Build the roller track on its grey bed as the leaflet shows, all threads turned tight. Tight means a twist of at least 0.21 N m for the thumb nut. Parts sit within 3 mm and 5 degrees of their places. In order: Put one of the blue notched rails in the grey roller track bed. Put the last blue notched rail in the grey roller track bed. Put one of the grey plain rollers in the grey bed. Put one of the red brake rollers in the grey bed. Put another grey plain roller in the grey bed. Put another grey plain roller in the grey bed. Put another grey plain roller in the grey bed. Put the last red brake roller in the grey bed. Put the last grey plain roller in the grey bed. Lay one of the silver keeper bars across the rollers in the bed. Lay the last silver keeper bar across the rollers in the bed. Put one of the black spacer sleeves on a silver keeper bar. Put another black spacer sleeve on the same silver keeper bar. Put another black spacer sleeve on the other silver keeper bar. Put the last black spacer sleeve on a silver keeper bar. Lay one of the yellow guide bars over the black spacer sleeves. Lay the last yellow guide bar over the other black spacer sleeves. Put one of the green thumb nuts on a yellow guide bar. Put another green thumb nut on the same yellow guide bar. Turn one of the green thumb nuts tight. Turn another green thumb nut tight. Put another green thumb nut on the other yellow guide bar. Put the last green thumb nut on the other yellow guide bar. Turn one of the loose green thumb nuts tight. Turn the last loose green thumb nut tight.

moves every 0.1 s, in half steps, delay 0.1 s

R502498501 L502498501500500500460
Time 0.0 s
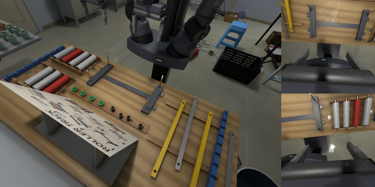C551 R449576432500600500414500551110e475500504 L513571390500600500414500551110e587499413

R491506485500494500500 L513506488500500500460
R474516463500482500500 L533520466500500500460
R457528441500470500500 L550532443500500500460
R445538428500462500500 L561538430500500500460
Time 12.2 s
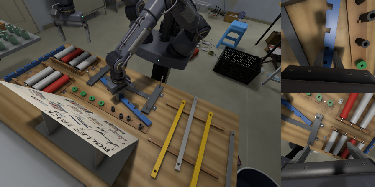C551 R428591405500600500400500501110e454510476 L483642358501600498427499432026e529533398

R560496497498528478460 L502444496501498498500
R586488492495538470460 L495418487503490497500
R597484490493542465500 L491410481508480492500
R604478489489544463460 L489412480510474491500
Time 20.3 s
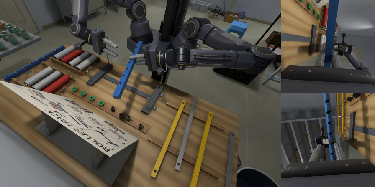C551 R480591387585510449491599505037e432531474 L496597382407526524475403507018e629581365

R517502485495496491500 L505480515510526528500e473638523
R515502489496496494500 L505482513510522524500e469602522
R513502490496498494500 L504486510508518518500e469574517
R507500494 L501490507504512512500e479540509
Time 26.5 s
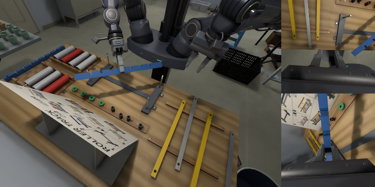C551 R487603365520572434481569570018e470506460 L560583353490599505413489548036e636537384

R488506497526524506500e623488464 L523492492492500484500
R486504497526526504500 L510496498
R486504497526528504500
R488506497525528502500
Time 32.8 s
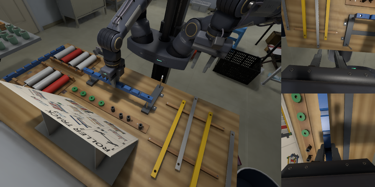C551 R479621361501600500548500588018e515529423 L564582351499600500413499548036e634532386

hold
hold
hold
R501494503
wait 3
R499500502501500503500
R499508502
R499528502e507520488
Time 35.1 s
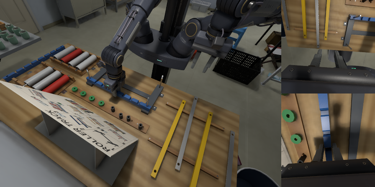C551 R479638361500600501548500588031e515538417 L564582351499600500413499548036e634532386

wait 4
R499500502
R499502502
hold
hold
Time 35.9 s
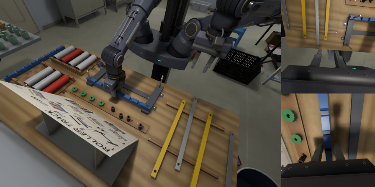C551 R479638361499600501548500588032e515538417 L564582351499600500413499548036e634532386

hold
R496472505
R488446508500496500500
R463438522501490503500
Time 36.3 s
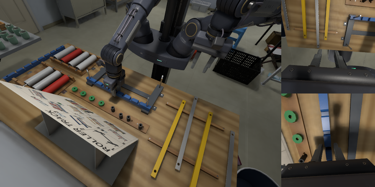C551 R478635361499600501548500588032e515537418 L564582351499600500413499548036e634532386

R435444536500484504500
R416448546502478505500e464464520
R407450548502474505500e457468519
R405454552502474505500e453470520
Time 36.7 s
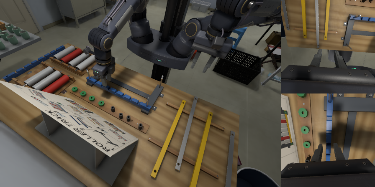C551 R464623369496600501536500593032e510528422 L564582351499600500413499548036e634532386

R406458550502474505500e452470521
R404460549502472505500e450474521
R405462547501470507500
R402466548501468507500
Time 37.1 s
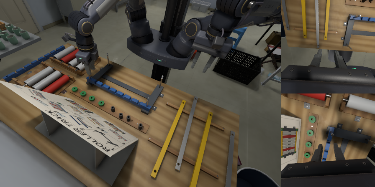C551 R444614379492600501516500599032e500522427 L564582351499600500413499548036e634532386

R401470550501466509500
R400478549499464508500
R401486546499460508500
R399496545498456510500
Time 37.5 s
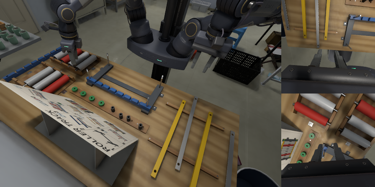C551 R422609389487599498489500599032e487517434 L564582351499600500413499548036e634532386

R399504545497454512500
R399512545496454509500
R397516546496456509500e426512528
R398522547496460509500
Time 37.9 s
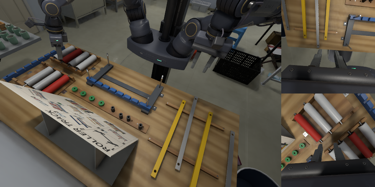C551 R400610399481598491457500590032e472516441 L564582351499600500413499548036e634532386

R406522544495462507500
R407524546495464507500
R402524548495466507500
R403526546495468507500
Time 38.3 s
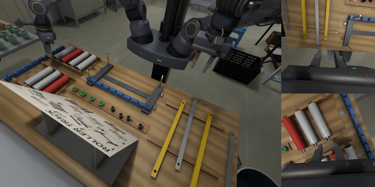C551 R379616408480596482434500575032e456521448 L564581351499600500413499548036e634532386

R407526546494470504500
R409528547494470504500
R409528547494472504500
R420528543494476504500
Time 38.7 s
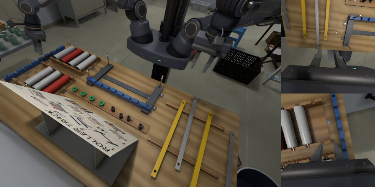C551 R359622418482595474418501558032e439532456 L564581351499600500413499548036e634532386

R437528532497482503500
R464530520498490504500
R486532507499496502500
R499518502
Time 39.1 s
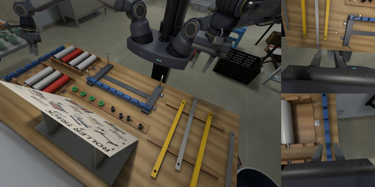C551 R347629424484594470412500548032e428545462 L564581351499600500413500548036e634532386

hold
hold
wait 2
R502498501
R504498500
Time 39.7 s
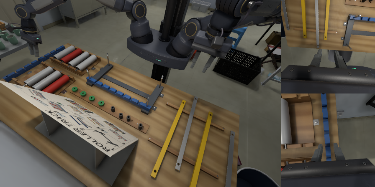C551 R347630424484594470412500548032e427547462 L564581351500600500413500548036e634532386

hold
hold
R502498501
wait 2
R502514501
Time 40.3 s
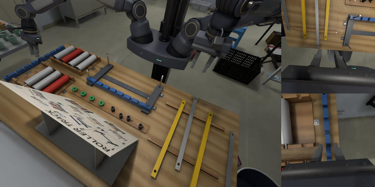C551 R347630424484594470412500548032e427546462 L564581351500600500413500548036e634532386

R502532501
R502540501e493524491
R500536500e497522492
R502530501e494520493
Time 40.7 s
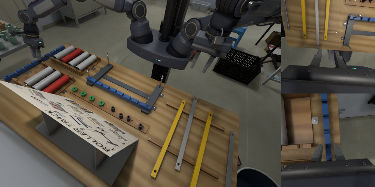C551 R347637424484594470412500548032e426549461 L564581351500600500413500548036e634532386

R501524503
R501514503
hold
hold
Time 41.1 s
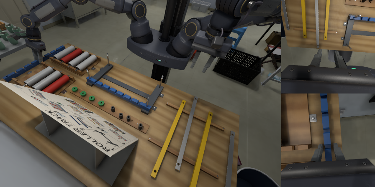C551 R347642424484594470412500548032e425553460 L564581351500600500413500548036e634532386

hold
R502498501500500500468
hold
hold
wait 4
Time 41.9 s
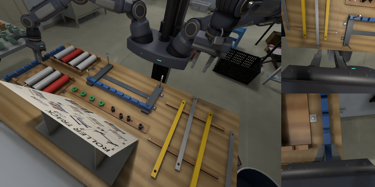C551 R347642424484594470412500548018e425553460 L564581351500600500413500548036e634532386

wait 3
R504470502
R513442501500496500500
R535416499499490502500
R561412499497482501500
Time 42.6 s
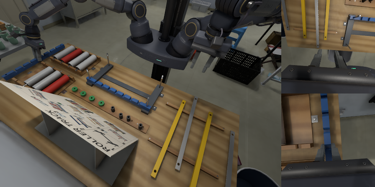C551 R348636424484594470412500547018e427549461 L564581351500600500413500548036e634532386

R578414495498478499500
R587424493500474500500
R595436490500472500500 L502500501
R599446487500470500500
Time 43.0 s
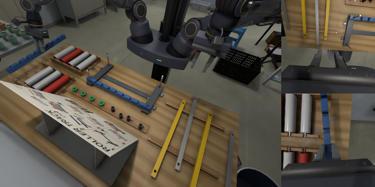C551 R364620423489594468405500533018e437529465 L564581352500600500413500548036e634532386

R604452484500468500500
R606462483500468500500
R609470482500468500500
R610478480498468499500e544462518
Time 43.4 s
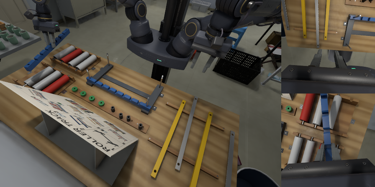C551 R385610419496594466401500510018e448516471 L564582351500600500413500548036e634532386

R610484480499468497500
R611490479501468498500
R609496478500468500500
R611500479500468500500
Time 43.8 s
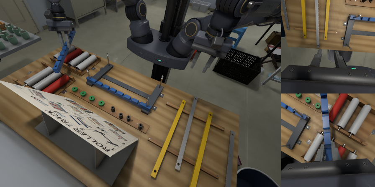C551 R409607415505594466401500486018e457508475 L564582351500600500413500548036e634532386

R608500480500468500500
R611500479500466500500
R610500480498468499500
R610500480498468499500
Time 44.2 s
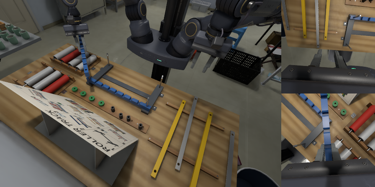C551 R432608410512594469407500462018e462505478 L564582351500600500413500548036e634532386

R607500481500468500500
R609498482501468498500
R609498482501470498500
R611496483498470499500
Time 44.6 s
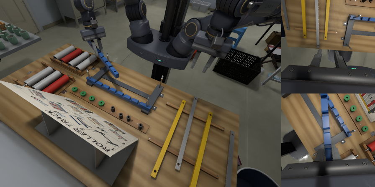C551 R456609405520594473419500441018e466503477 L564582351500600500413500548036e634532386

R608494484498470499500
R607492486500470500500
R609490487501470498500
R604490489499472497500e524498473
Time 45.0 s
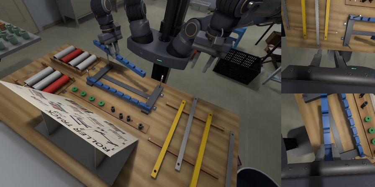C551 R480609401525594478435500424018e469502473 L564582351500600500413500548036e634532386

R583494493498478499500
R558502496500486500500
R529514499500492500500
R511524500
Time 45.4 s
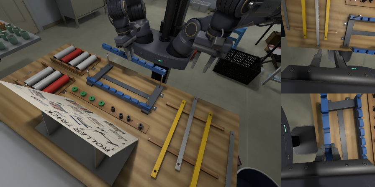C551 R498608399529594483448500414018e474502468 L564582351499600500413499548036e634532386

R499518502
hold
R498496504
hold
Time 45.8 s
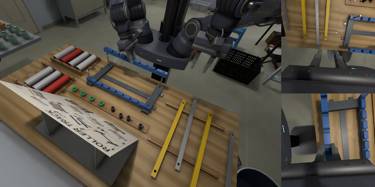C551 R499612398529594483450500414018e473503464 L564582351499600500413499548036e634532386

hold
hold
R498496504
R497496503
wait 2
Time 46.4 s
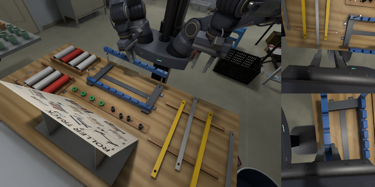C551 R499612399529594483450500414018e473503465 L564582351499600500413499548036e634532386

hold
R501498503499498497500
R501500503499494497500
R498504504
R499506502
